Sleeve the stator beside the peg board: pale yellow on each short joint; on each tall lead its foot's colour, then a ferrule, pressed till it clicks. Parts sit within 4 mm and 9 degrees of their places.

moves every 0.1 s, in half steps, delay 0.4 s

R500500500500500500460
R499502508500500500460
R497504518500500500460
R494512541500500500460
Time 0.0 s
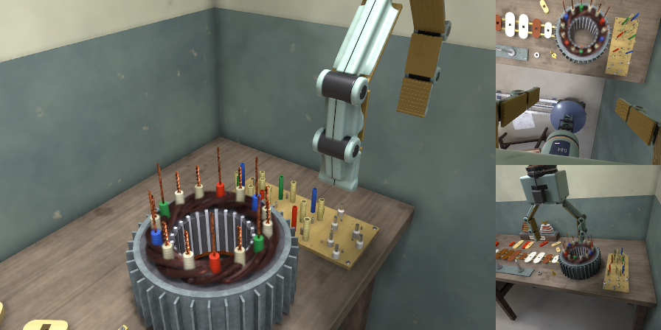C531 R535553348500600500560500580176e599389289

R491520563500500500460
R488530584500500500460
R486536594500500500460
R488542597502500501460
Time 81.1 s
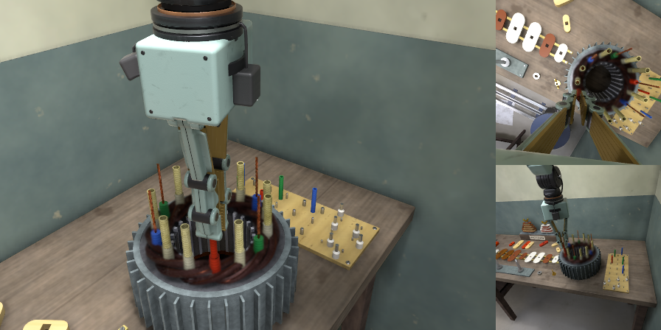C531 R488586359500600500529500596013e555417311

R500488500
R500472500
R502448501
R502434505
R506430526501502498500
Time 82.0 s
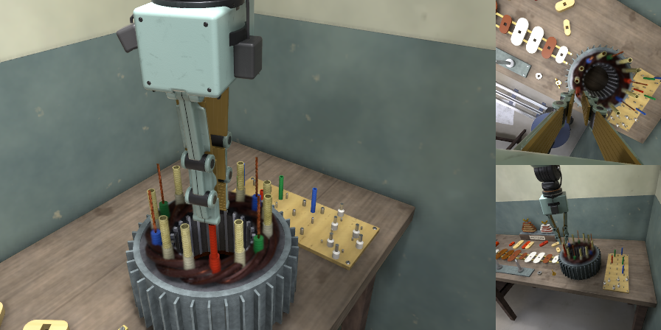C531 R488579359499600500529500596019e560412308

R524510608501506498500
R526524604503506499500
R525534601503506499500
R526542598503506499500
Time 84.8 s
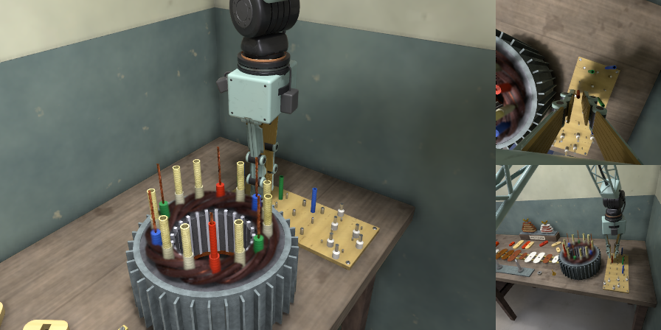C531 R506620428500600500545500589019e558453360

hold
hold
hold
hold
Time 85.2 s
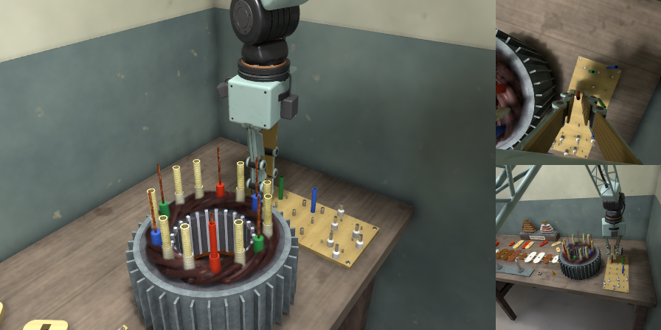C531 R506622428500600500545500589019e557454361

hold
R500486500
R498470499
R494442493
R490420487
R484402476
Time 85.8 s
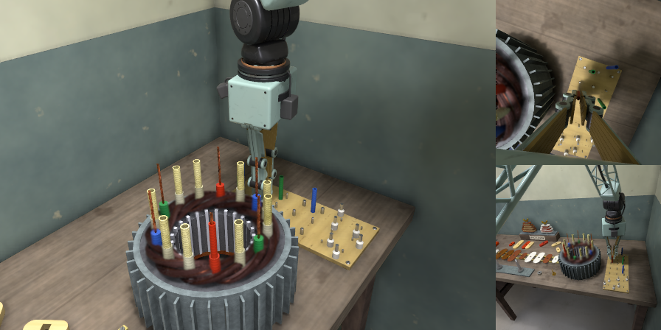C531 R506622428500600500545500589009e557454361

R477398467
R471400460
R468400456
R465402455
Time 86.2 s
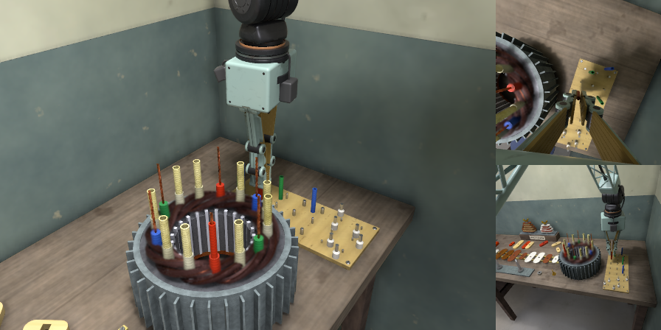C531 R505611427499600500545500589009e559448357

R464404452
R463406448
R463414448
R466432453
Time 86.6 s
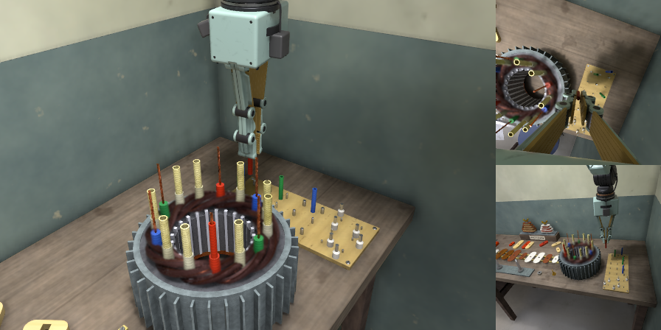C531 R500592420499600501545499589009e561435345

R472458462
R480488476
R490508487
hold
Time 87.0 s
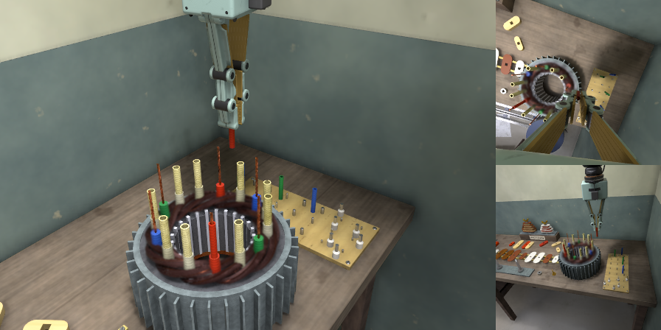C531 R492570408499600501545499589009e562425334

hold
R498498499
hold
hold
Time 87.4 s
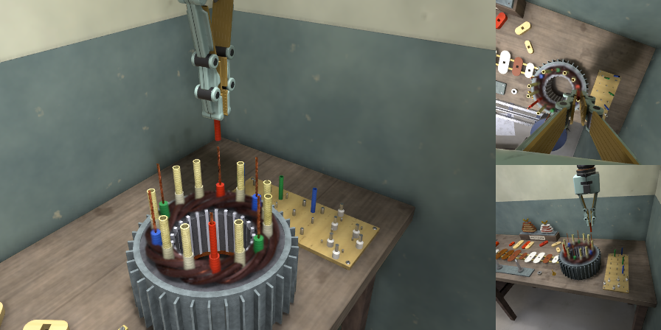C531 R487565403500600501545499589009e561423329

hold
R502506501
R502510501
R500518500
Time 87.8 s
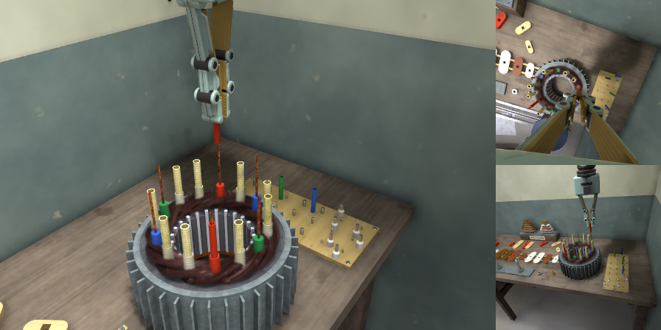C531 R487566403500600500545500589009e561423330

R498524499
R500542500
R500558500
R500570500
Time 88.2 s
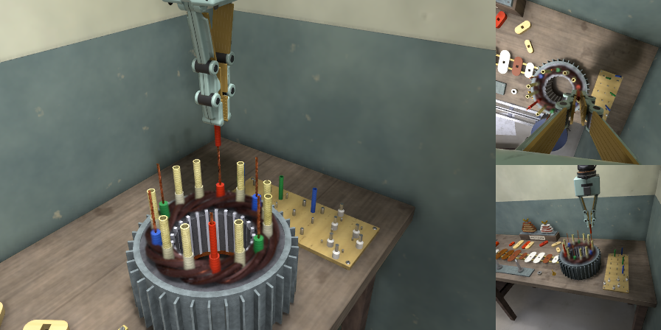C531 R488567403500600500545500589009e561424330

R500566500
R500546500
R500528500500500500510
R500512500
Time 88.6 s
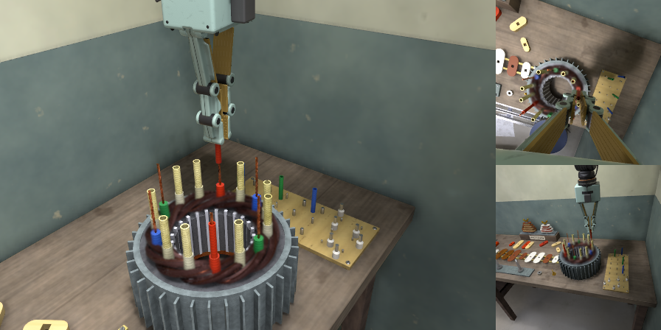C531 R487577403500600500545500589009e558427333

hold
hold
hold
hold
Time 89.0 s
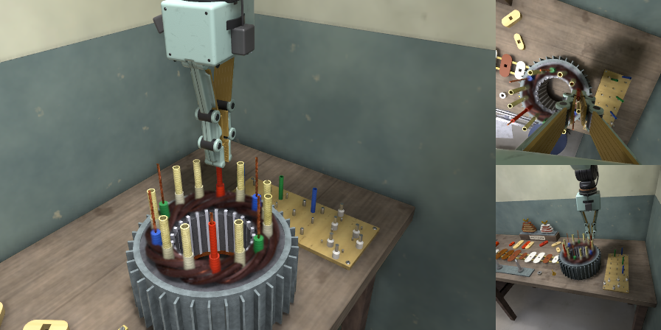C531 R487586403500600500545500589009e555432336

hold
hold
hold
hold
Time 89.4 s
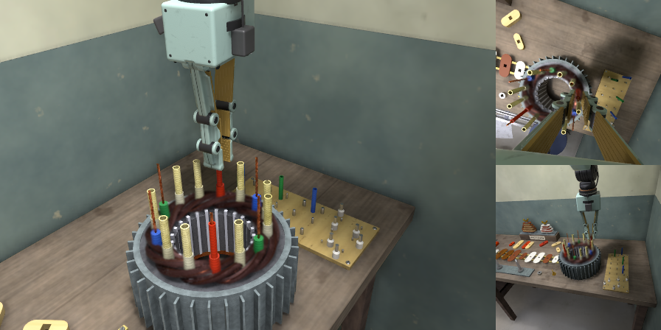C531 R487586403500600500545500589019e555432336

hold
hold
hold
hold
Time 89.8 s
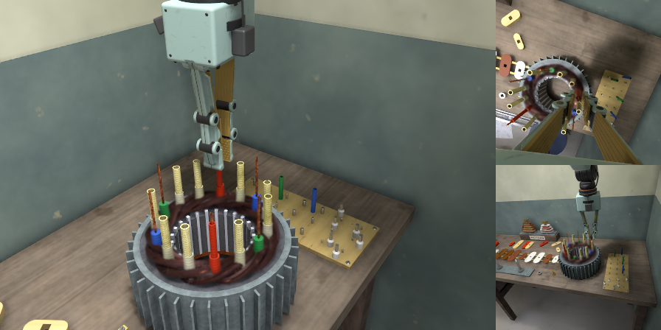C531 R487586403500600500545500589019e555432336

hold
R500488500
R500472500
R502448501500502500500
R500436504
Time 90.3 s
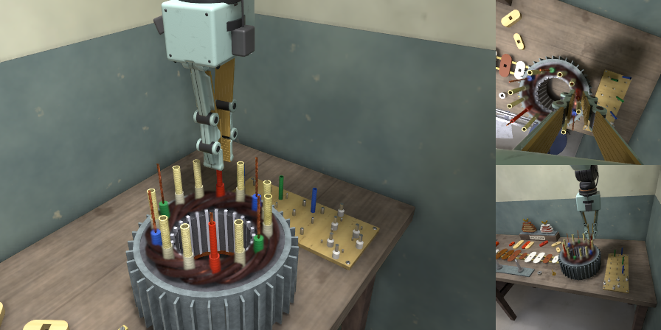C531 R487586403500600500545500589019e555432336

R503444519500504500500
R505468535500506500500
R510506554498508499500
R509538571500510500500
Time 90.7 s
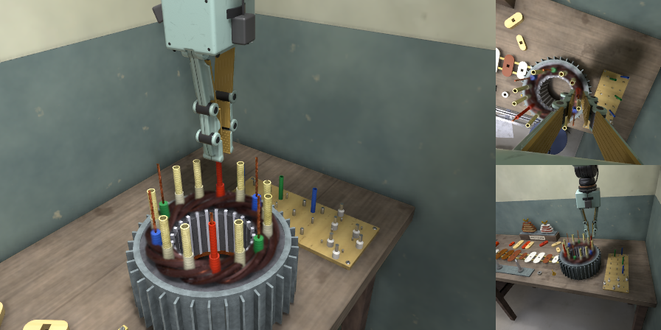C531 R487581403500600500545500589019e557429334

R510564578500512500500
R513576577500516500500
R512584575502516501500
R511590572504516502500
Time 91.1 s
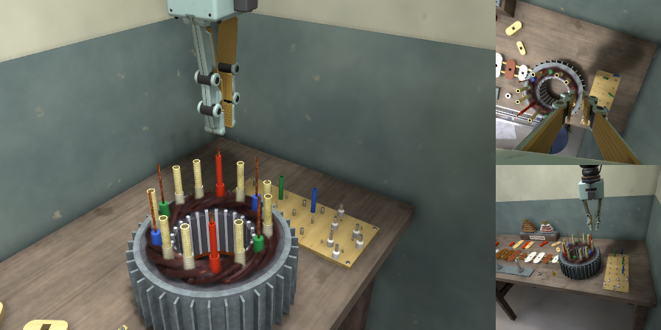C531 R489573409500600500549500587019e559429336

R509592567504516502500
R509594560504514502500
R509592551504510500500
R506584542504508502500
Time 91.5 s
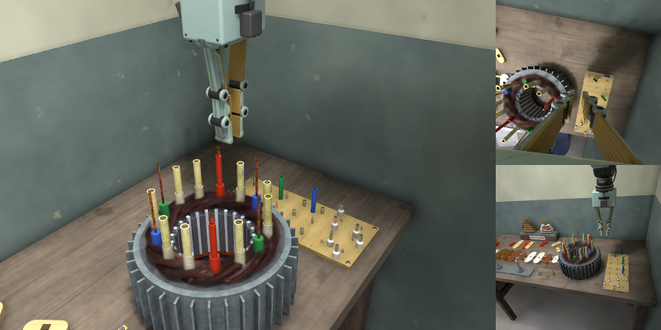C531 R491588425500600498557501582019e557442349

R504562526504504502500
R503540512
R501520503
hold
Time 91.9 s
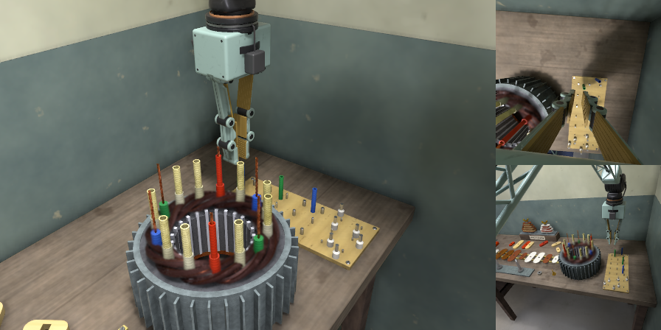C531 R493606438501600498565501576019e554458361

hold
hold
R500510500
R500522500
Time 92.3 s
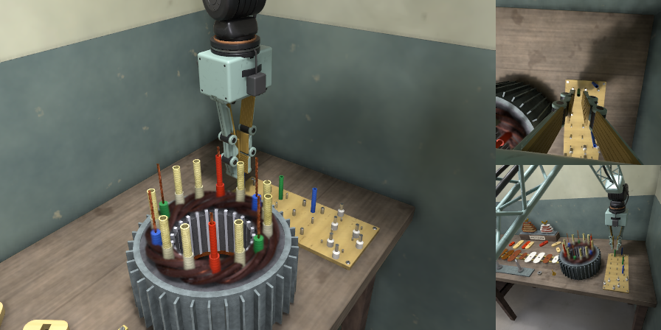C531 R494616441500600499566501575019e553464365

R500530500
R500526500
R500516500
hold
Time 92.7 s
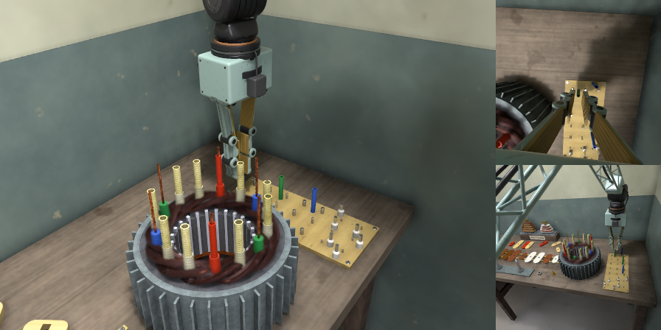C531 R494617441500600500566500575019e553464365

R500500500
R500498500500500500490
hold
hold
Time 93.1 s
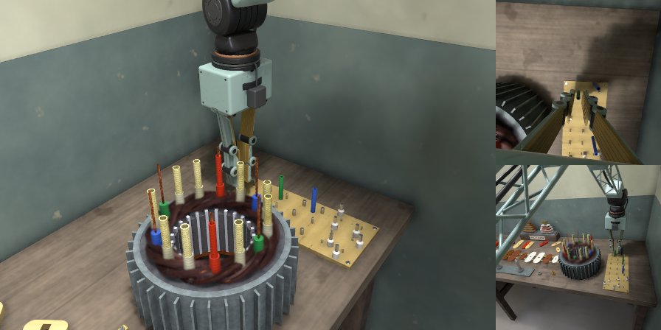C531 R494622441500600500566500575019e552467366

hold
R500500500500500500497
hold
hold
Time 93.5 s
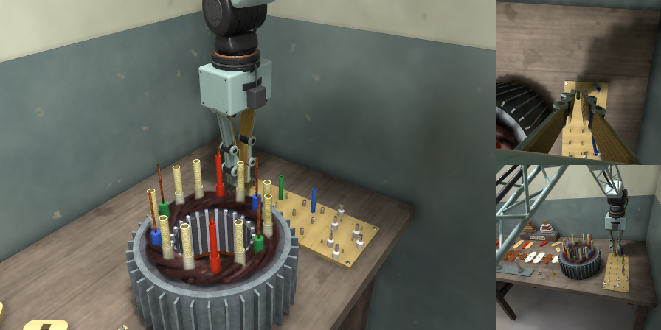C531 R494622441500600500566500575009e552467366

hold
R500490500
R498474499500502500500
R498448495500506500500
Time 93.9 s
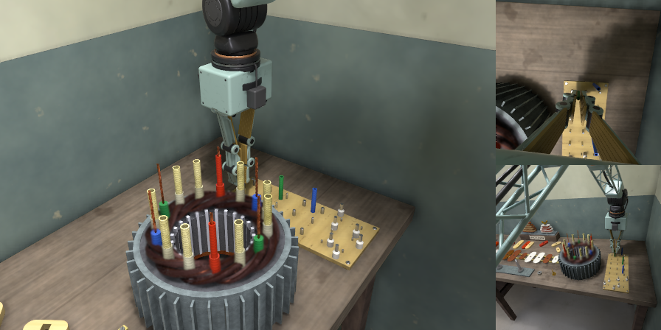C531 R494622441500600500566500575008e552467366

R494426489500510500500
R485412474500518500500
R477408458500526500500
R470412446499530497500
R467416438498532499500
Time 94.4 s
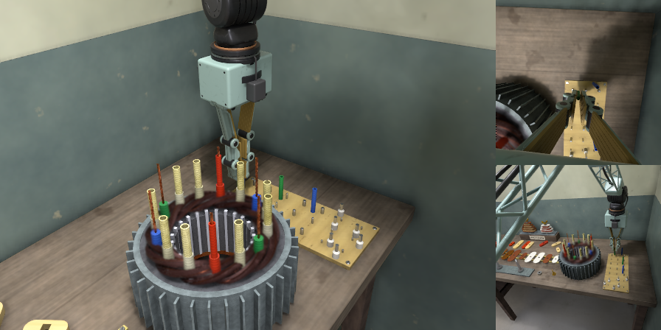C531 R494618441500600500567500574008e553464364

R464424435498534499500
R464426431498534499500
R462428430496536498500
R461432427496536498500
